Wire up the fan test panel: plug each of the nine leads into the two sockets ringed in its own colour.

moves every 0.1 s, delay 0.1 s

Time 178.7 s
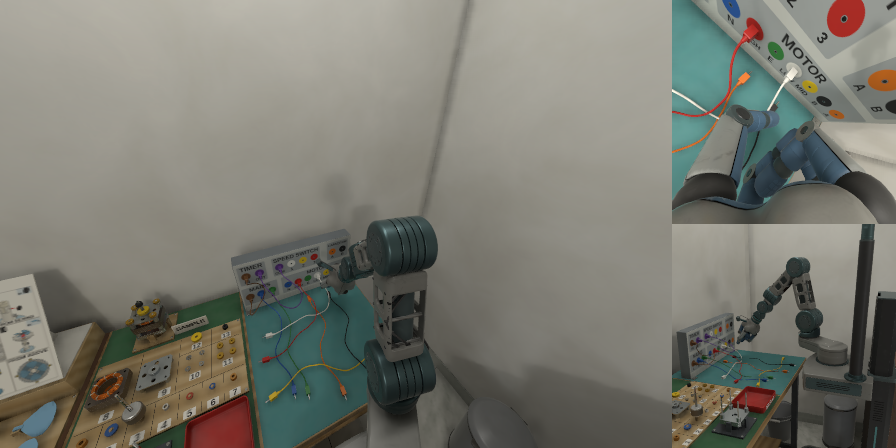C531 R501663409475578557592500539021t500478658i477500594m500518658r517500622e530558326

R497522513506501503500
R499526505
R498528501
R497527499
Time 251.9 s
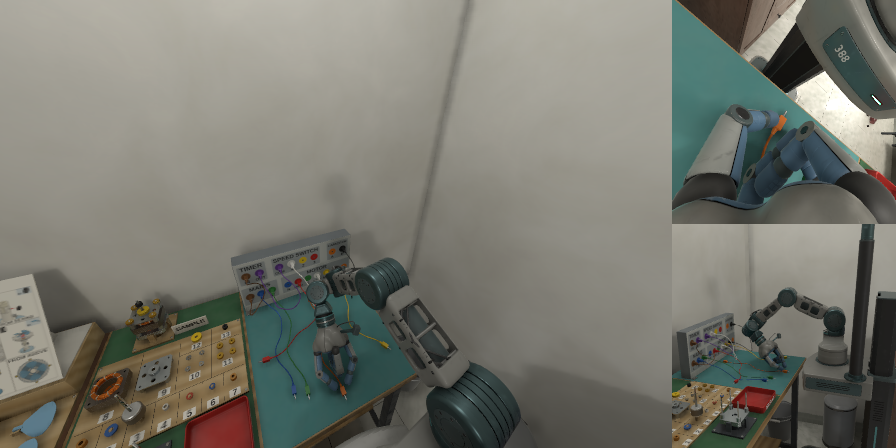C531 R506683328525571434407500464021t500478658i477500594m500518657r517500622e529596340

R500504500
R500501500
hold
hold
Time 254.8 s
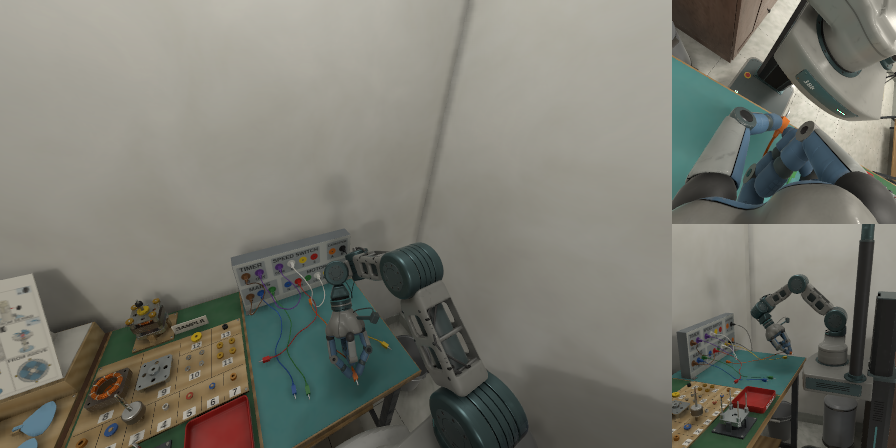C531 R514660326516575436403500477007t500483657i477500594m500509657r517500622e542577332

R510465503502508500500e511468489
R509465504502508500500e508474489
R508470503502507500500e503479490
R507475503501506500500e498485492
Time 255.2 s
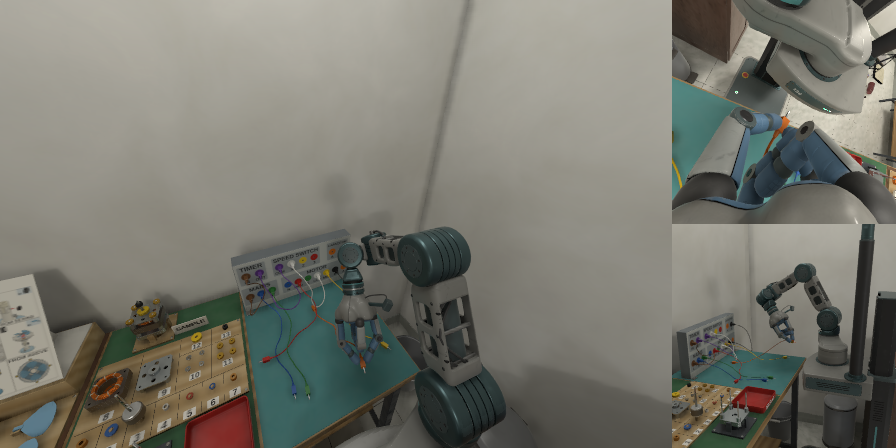C531 R519645327508578438401500488007t500483657i477500594m500509657r517500622e547563326

R506478503501505500500e492487492
R505482504501504500500e485489491
R504488504e479492489
R502492501500502499500e474494488
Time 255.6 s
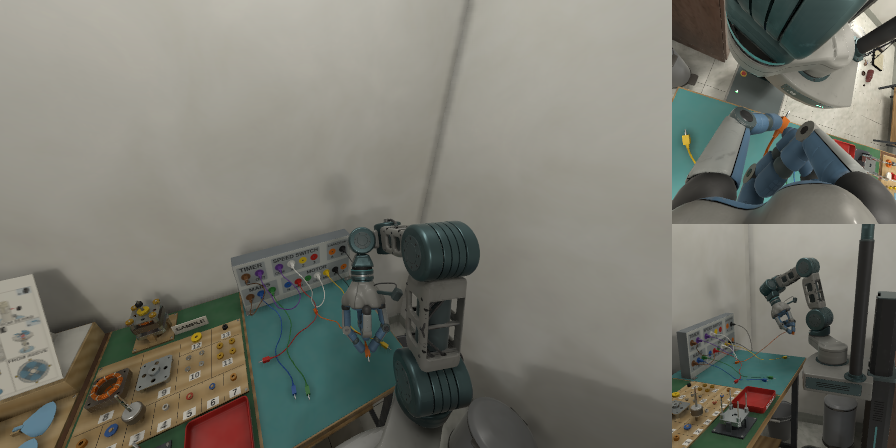C531 R521636328502580439400499496007t500483657i477500594m500509657r517500622e545557321

R501493502500502499500e469496488
R501493503501502500500e465498489
R501493501e462499488
R501492500501501499500e461499490
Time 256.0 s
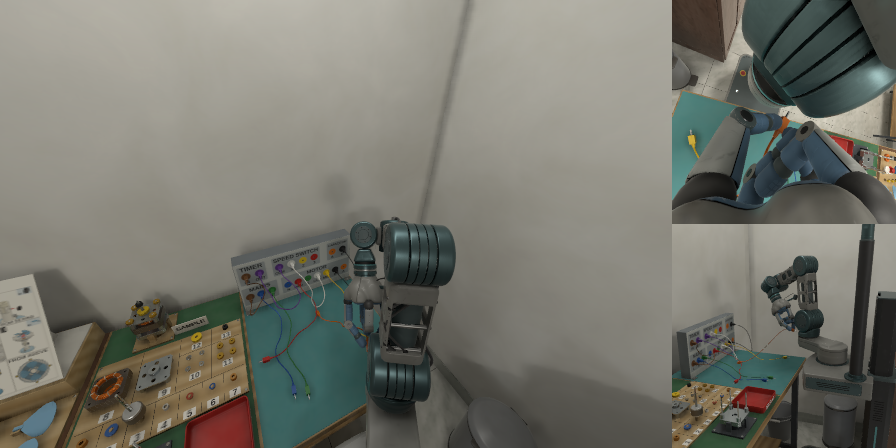C531 R522632329500580440400499499007t500483657i477500594m500509657r517500622e533555316

R502492501501502498500t500501501m500498499e463500493
R502492501501502499500e466500493
R505487499500503499500e466500484
R505486499500503499500m500502501
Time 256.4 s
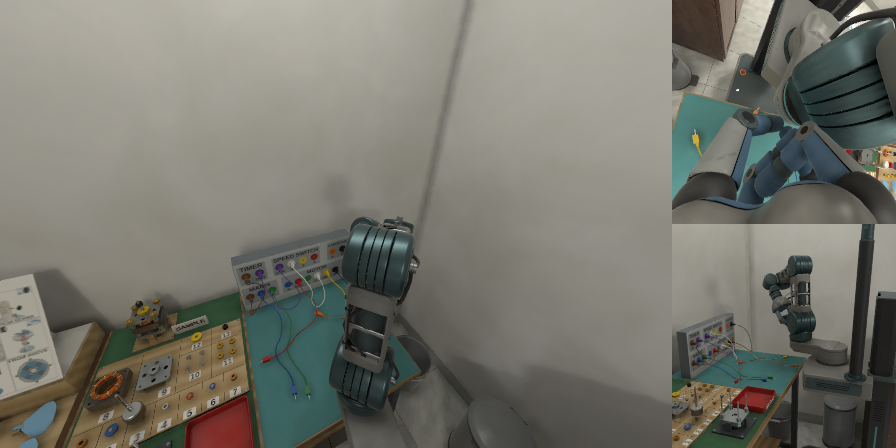C531 R523629329499581441400499501001t500485657i477500594m500505655r517500622e518555313

R503491499
hold
R501499502
hold
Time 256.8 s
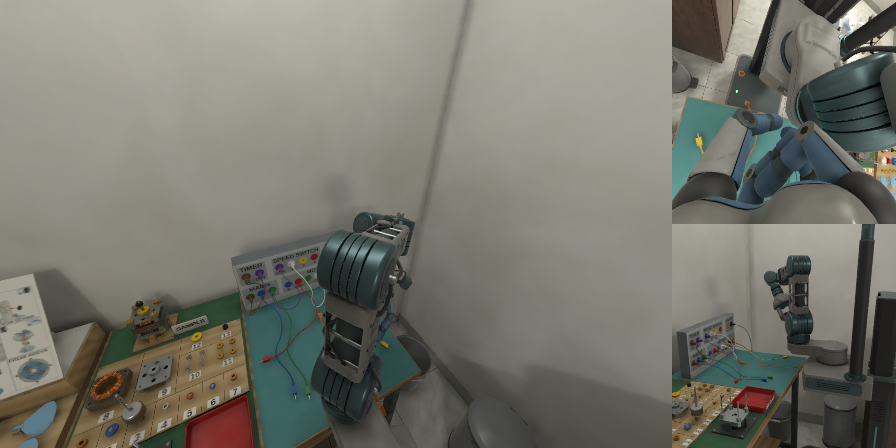C531 R524626329497581441400500504004t500484658i477500594m500507656r517500622e511555308

hold
hold
hold
hold
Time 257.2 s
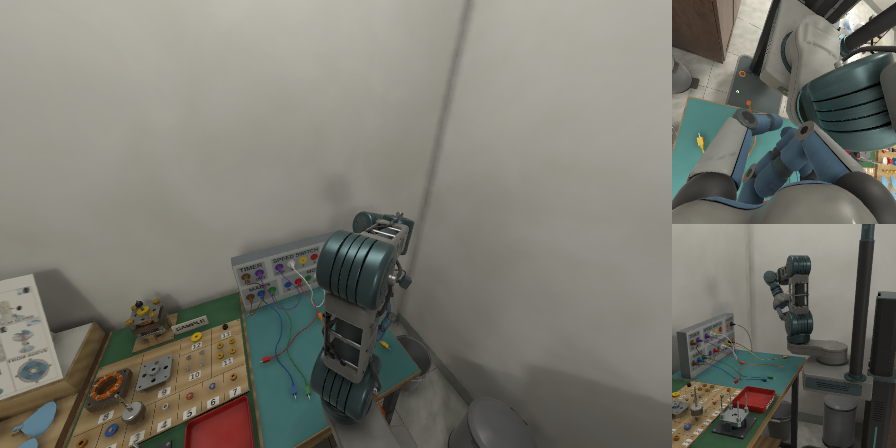C531 R524626329498581441400500504004t500484658i477500594m500507656r517500622e511555308

hold
hold
hold
Rt500494500m500509501
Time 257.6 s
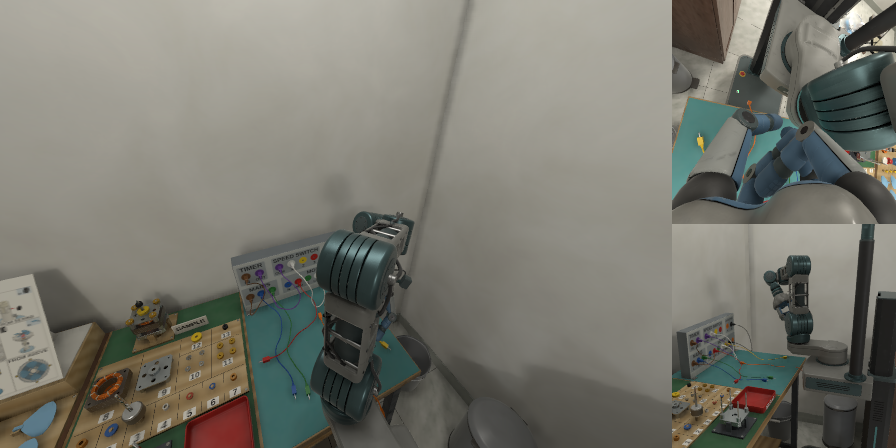C531 R524626329498581441400500504004t500484658i477500594m500507656r517500622e511555308

hold
Rm500509502
Rm500505501
hold
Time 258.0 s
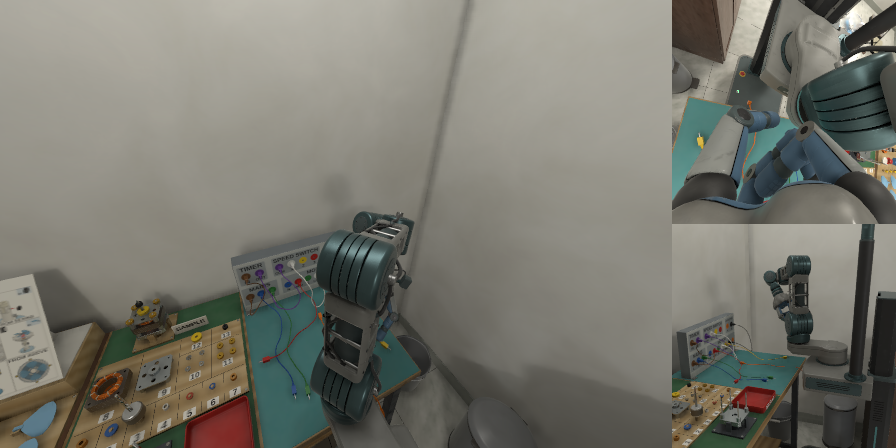C531 R524626329498581441400500504017t500479658i477500594m500515657r517500622e511555308

hold
Rm500501500
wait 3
R499501501500501500500
R498502503500502499500
R497503505501504499500
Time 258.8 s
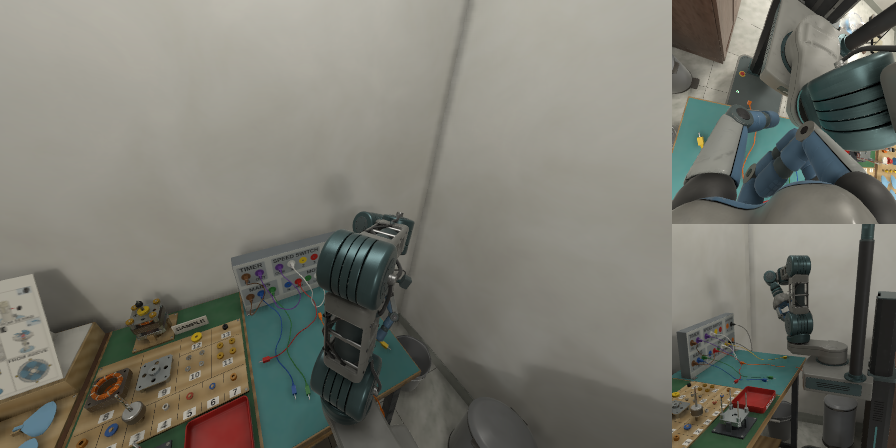C531 R524626329498581441400500504021t500478658i477500594m500518658r517500622e511555308

R496504507502505499500
R495505508502507498500
R494507510502509497500e508500503
R493508513502511497500e510500503
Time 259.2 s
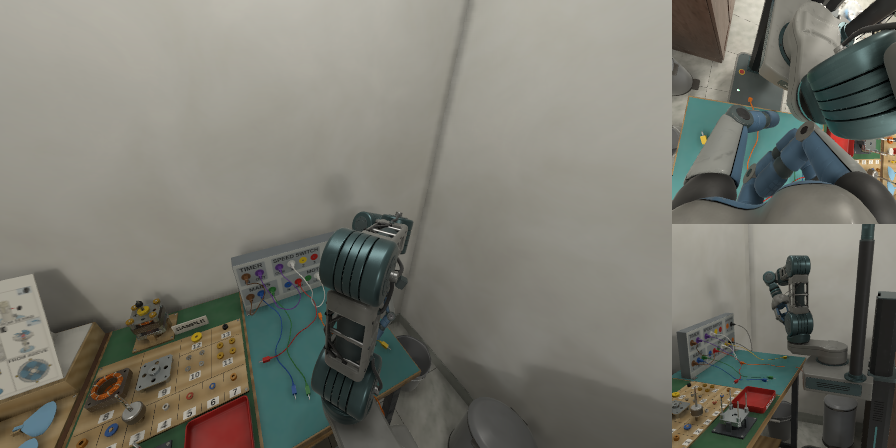C531 R522627332495582443401502512021t500478658i477500594m500518658r517500622e512555310

R493509514502512497500e510500504
R491510515502513496500
R490512516503515495500
R490513517503517495500
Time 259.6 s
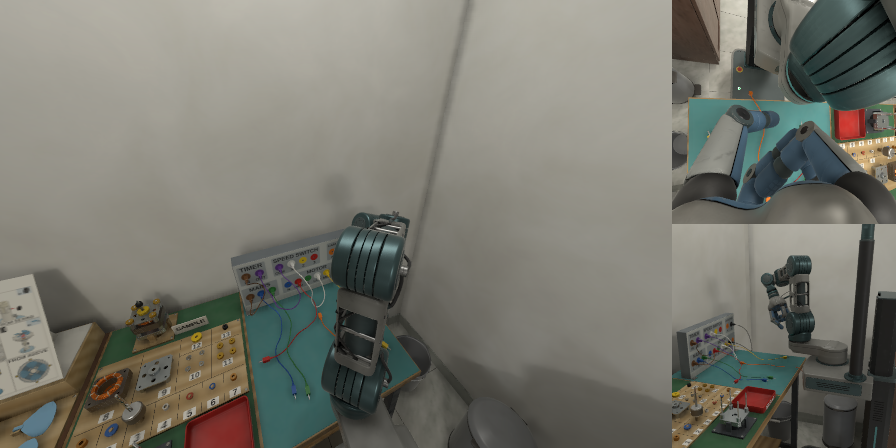C531 R518631338490584446404507528021t500478658i477500594m500518658r517500622e516555312

R490513517503518495500e513500506
R489514518503519494500e515500507
R490515518503521494500e516500506
R491515518503522494500e516500505
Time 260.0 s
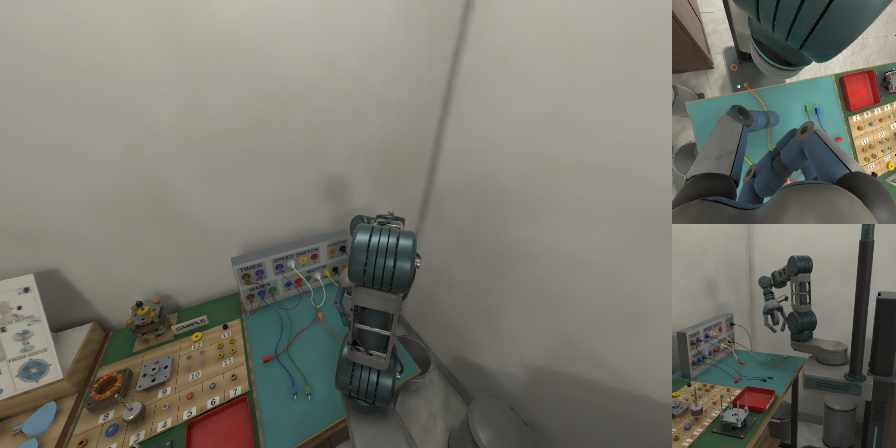C531 R514637345485586452415514551021t500478658i477500594m500518658r517500622e522555314

R491516518503523494500e517500504
R492517517503524494500e518500502
R494517516503525493500e518500501
R494517515504525493500e518500499
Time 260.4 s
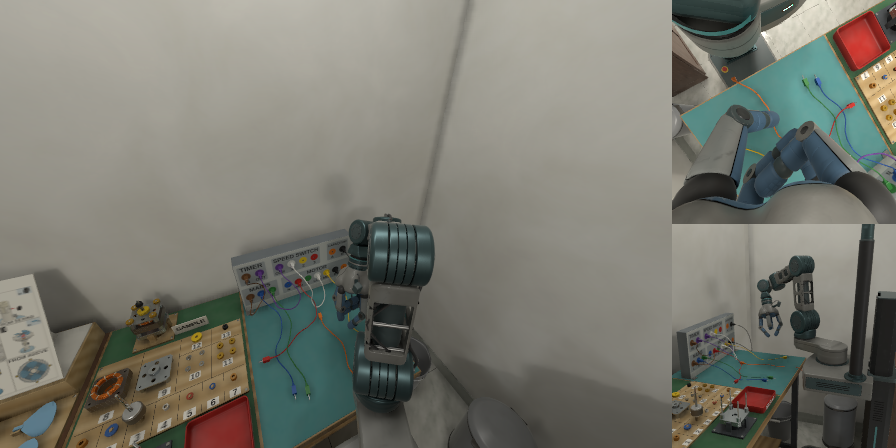C531 R510644353479590461438519576021t500478658i477500594m500518658r517500622e528555317

R495518515504525494500e518500498
R496518513504526494500e518501497
R498518512505526494500e519500496
R499517510505526495500e518500494
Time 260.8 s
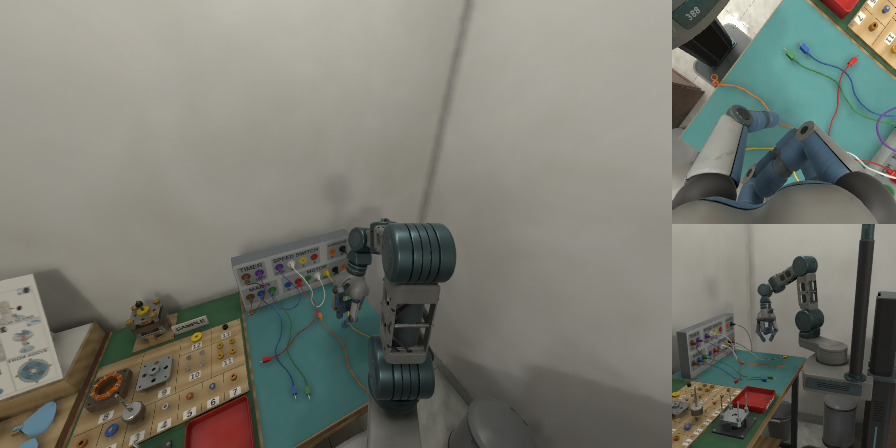C531 R508652359476593473471519594021t500478658i477500594m500518658r517500622e535556317

R500517509505526496500e517500493
R501516508506526496500e517500492
R502515507507526497500e516500490
R502513505507525498500e515500489
